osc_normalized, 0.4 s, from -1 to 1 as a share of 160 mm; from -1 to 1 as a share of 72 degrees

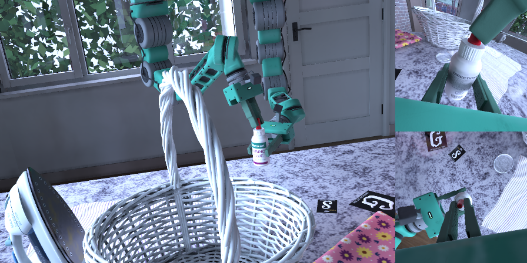R 527 -35 191, 34 21 -92, 52 -85 0, 13. L 537 -48 119, 64 -74 -22, -75 -66 0, 46. Base. Camera 1584 -412 540, -94 17 -29, 22 97 -13

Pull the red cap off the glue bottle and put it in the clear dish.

[0.001, -0.002, 0.163, 0.000, 0.000, 0.000, 1.00, 0.000, 0.000, 0.000, 0.000, 0.000, 0.000, 0.29, 0.000, 0.000, 0.000]
